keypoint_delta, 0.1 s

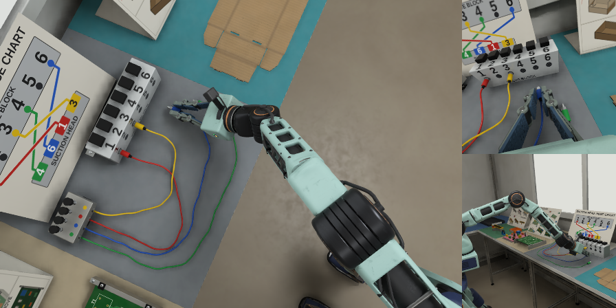R -142 1038 298, -76 59 29, 36 0 93, 12. Camera 1086, -1 99 17, 100 1 0

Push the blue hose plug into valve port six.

R481489533507500522501500498
